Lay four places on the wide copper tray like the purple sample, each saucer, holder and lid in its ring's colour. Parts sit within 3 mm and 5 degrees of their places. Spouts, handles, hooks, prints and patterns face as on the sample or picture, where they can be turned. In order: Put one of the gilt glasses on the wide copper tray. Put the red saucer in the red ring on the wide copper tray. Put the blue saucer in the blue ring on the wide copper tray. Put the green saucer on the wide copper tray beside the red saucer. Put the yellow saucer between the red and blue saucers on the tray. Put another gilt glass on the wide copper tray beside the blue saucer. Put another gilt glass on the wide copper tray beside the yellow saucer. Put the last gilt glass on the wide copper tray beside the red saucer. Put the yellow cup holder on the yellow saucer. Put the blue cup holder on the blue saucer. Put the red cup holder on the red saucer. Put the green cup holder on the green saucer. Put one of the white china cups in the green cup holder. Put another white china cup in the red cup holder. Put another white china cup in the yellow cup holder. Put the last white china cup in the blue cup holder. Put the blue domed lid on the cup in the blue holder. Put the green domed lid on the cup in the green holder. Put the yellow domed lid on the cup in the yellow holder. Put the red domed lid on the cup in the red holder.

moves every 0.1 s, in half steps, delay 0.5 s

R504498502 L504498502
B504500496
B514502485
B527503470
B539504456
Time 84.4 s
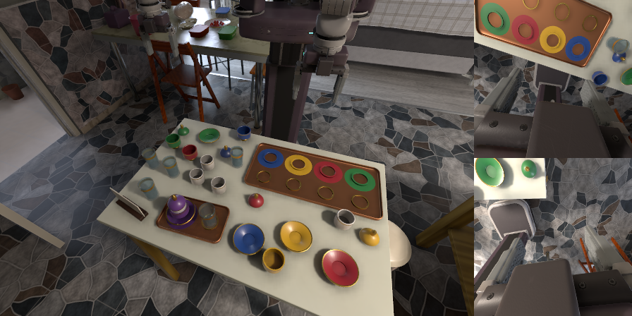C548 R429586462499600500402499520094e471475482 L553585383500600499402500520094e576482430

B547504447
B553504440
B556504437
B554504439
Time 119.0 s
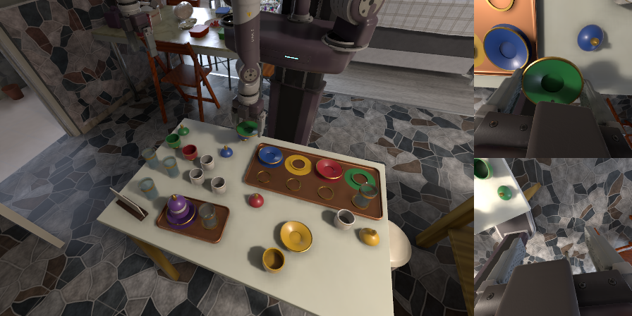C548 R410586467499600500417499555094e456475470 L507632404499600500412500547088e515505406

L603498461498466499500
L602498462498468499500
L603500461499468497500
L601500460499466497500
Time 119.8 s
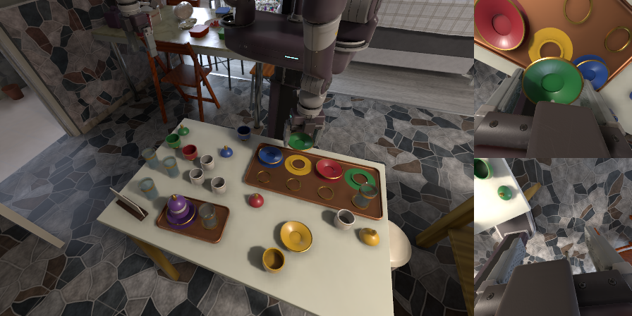C548 R410586466499600500417500555094e456476470 L551632385499600501400499498088e542507372

L600508459499466497500
L595518459499466497500
L586528463499470497500
L559534476501476498500
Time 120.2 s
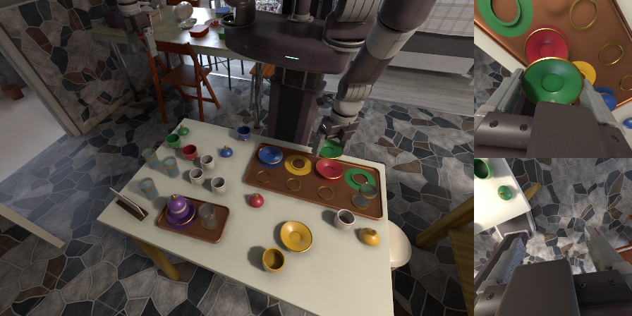C548 R410586466499600500417499555094e456476470 L576632375499600500405499470088e572507360

L534536486500482500500
L514524494
L503506499498498499500
hold
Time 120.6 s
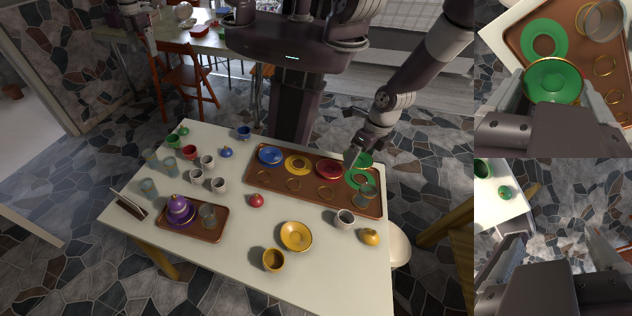C548 R410586466499600500417499555094e456476470 L597635366500600500415500447088e597508361

hold
hold
hold
L504516502
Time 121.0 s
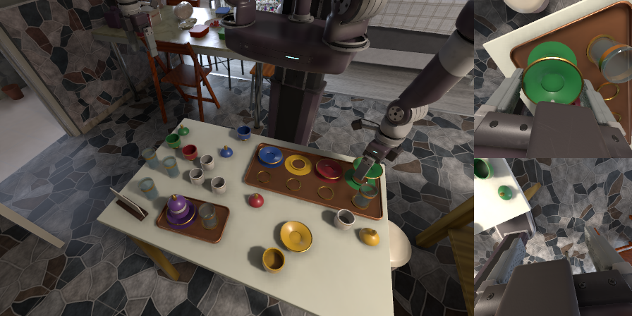C548 R410586466499600500417499555094e456475470 L604641363500600500421500438088e605514360

L505532503
L504534500
L502530501
L501526503
L501522503
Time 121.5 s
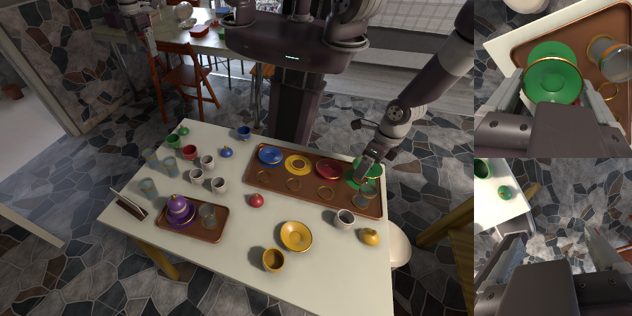C548 R410586466499600500417499555094e456475470 L604641363500600500421500438088e605514360

L500518500
L500512500
L500506500
hold
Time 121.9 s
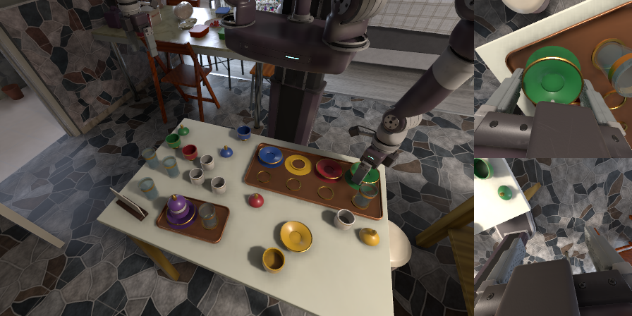C548 R410586466499600500417499555094e456475470 L604648363500600500421500438088e606522359

hold
L502500501500500500510
hold
hold
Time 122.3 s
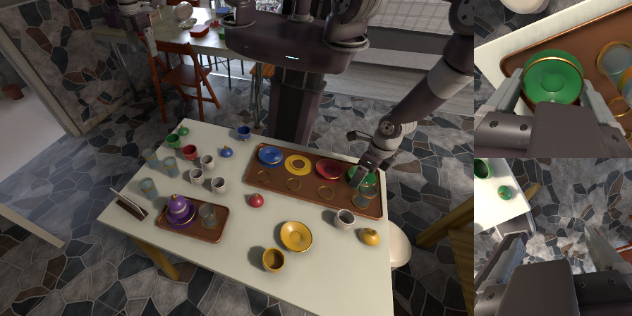C548 R410586466499600500417499555094e456475470 L604652364500600500421500438088e607526358

hold
hold
hold
L499476502
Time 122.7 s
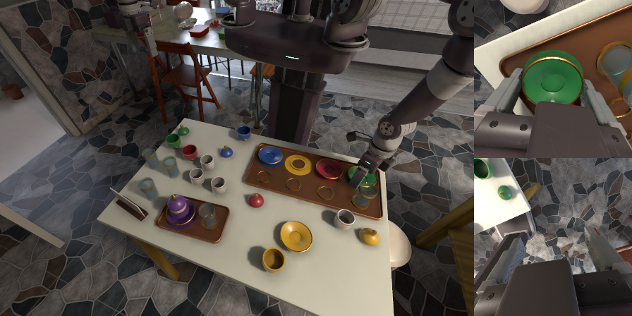C548 R410586466499600500417499555094e456475470 L604653363500600500421500438094e607527358

L496450498500502500500
L480432486500508500500
L462426469500512500500
L440440454500514500500
L426460442500516500500
L417476435502516501500
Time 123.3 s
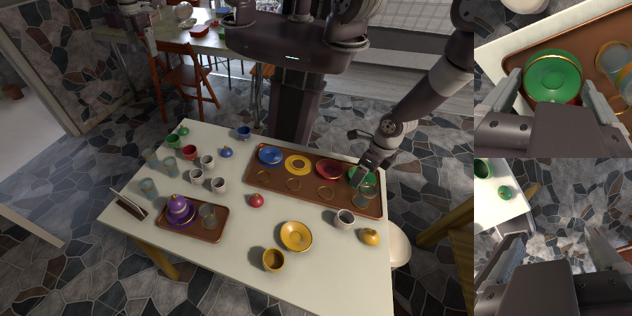C548 R410586466499600500417499555094e456475470 L604649363500600500421500438094e607525358

L416488432502516501500
Re500498500 L416494432500516500500e422504494
L417496430500516500500
L414494431499516502500
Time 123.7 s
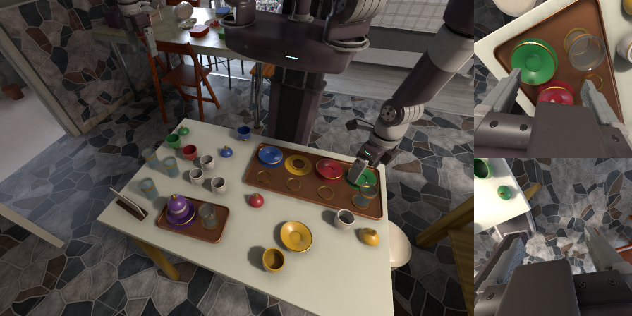C548 R410586467499600500417499555094e456475470 L594636355501600499416500446094e596510358

L413496433499516502500
L411498432499516502500
L412500430499516502500
L415502434499514502500
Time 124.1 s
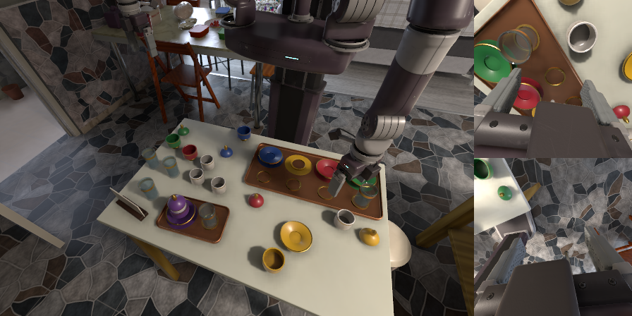C548 R410586466499600500417499555094e456475470 L576633340501600500410501456094e578508355

L421506439499514502500
L439512453499512502500
L462516469499508502500
L480512486
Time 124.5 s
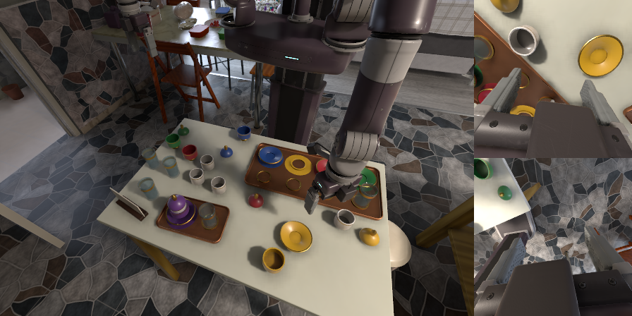C548 R410586466499600500417499555094e456475470 L556633326501600500406501467094e564511353

hold
hold
L502498501
L502502501
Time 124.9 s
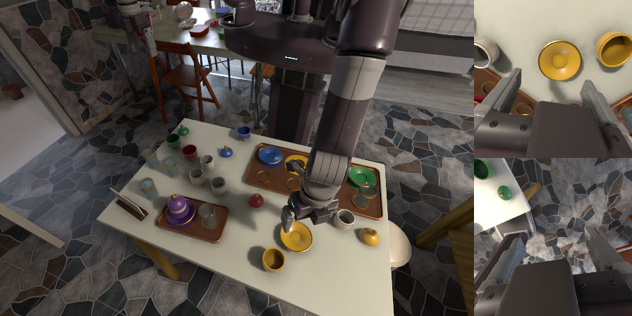C548 R410586466499600500417499555094e456475470 L542634315501600501403501475094e554519351

L503520499
L503538499
L503552499
L502556501
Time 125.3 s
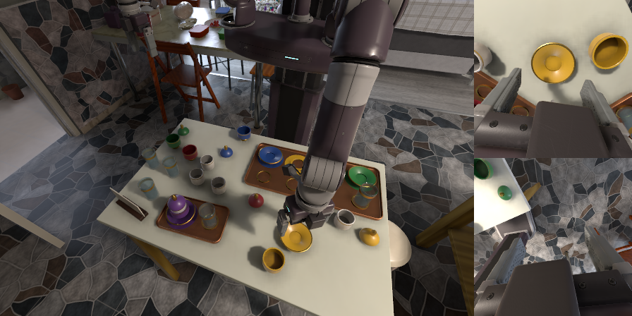C548 R410586466499600500417499555094e456475470 L539636313500600500403500477094e553522351

L502546501
L502534501
L502522501
L502516501
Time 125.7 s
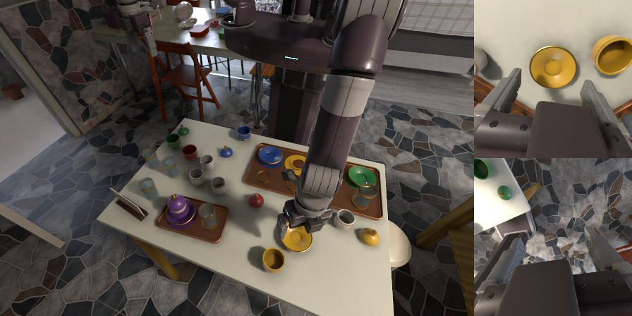C548 R410586466499600500417499555094e456475470 L540642312500600500403500477094e553526350

L501510503
hold
hold
hold
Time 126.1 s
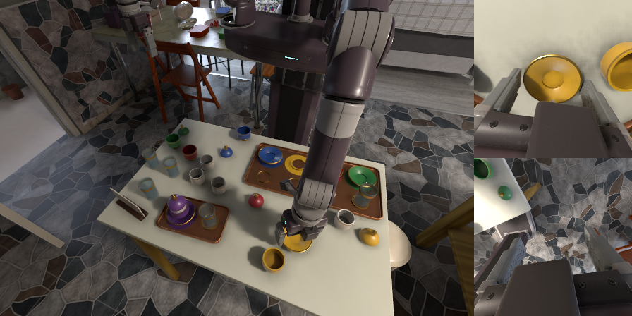C548 R410586466499600500417499555094e456475470 L540652312500600501403500477094e553536349

L502498501500502500486
hold
hold
hold
hold
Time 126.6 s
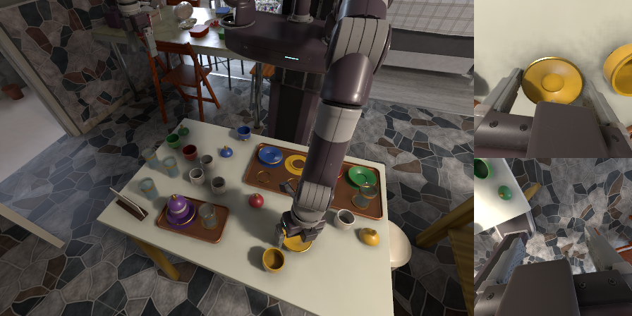C548 R410586466499600500417499555094e456475470 L540654312500600500403500477094e553539349

L502498501500500500490
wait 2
L502478501499498502500
L502454505
L504434518500496500500
L507422535501494498500
L512428560501494498500
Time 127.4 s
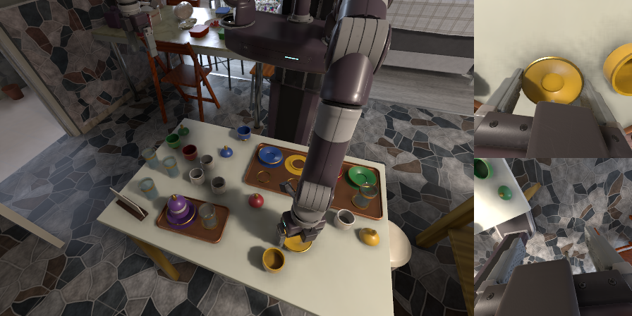C548 R410586466499600500417499555094e456475470 L540654312500600500403500477088e553539349

L517442581503494499500
L519462595503494499500
L521478600502494501500
L522490601502494501500
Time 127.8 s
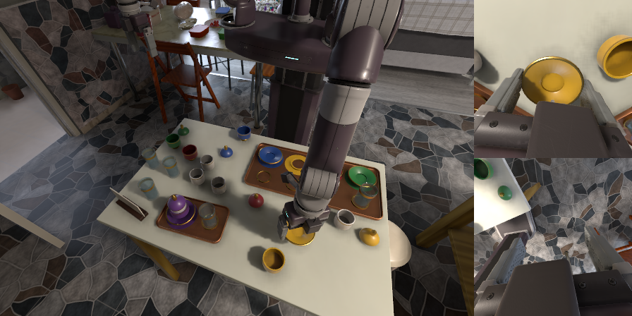C548 R410586466499600500417499555094e456475470 L540645314500600499403499476088e553529350

L521496603501494498500
L521498603501494498500
Re500502500 L521500603502494501500e485488512
Re500504500 L522502601502494501500e477496506
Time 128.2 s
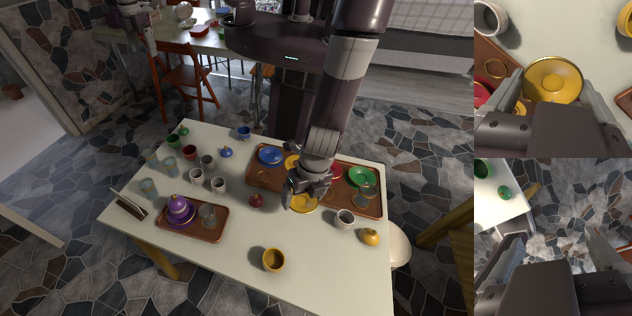C548 R410586467499600500417499555094e456475470 L543632333500600499404500471088e553512357

L523508599501494498500
L522518594
L518526583500496500500
L514532556502494501500
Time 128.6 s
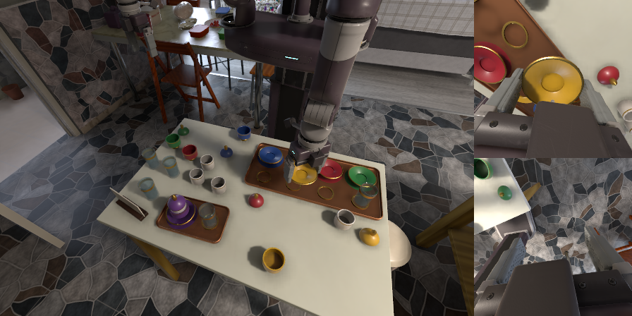C548 R410586466499600500417499555094e456475470 L547632355500600499406500466088e552506364

L509534531
L505520512
hold
hold
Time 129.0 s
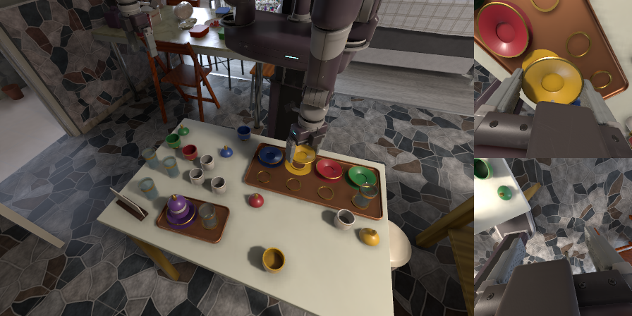C548 R410586466499600500417499555094e456476470 L552635376501600499407500463088e546508366

L502498501
L502502501
L503516499
L505530496
